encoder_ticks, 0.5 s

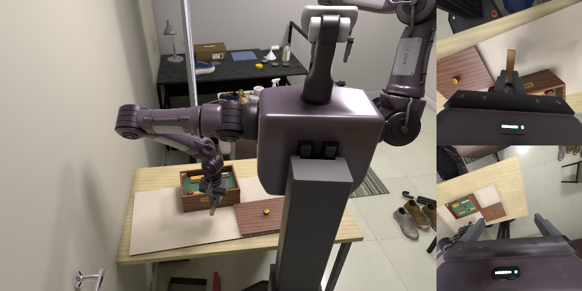R joints 159 8 -139 83 -77 70 141, 476 -121 1457, 0 0 -100, 0 -100 0, 110. L joints 39 90 -96 134 -42 -36 -72, 182 303 952, 0 0 -100, 17 99 0, 15. Torso joints 921. Base. Camera -655 174 1878, 80 10 -60, 10 -99 -3
3856,2139,467,2995,1167,2844,3652,110,2494,3073,953,3577,1570,1638,1232,15,921,0,0,2048

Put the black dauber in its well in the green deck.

3857,2140,467,2996,1167,2843,3652,110,2532,2988,1029,3520,1433,1678,1770,0,921,0,0,2048
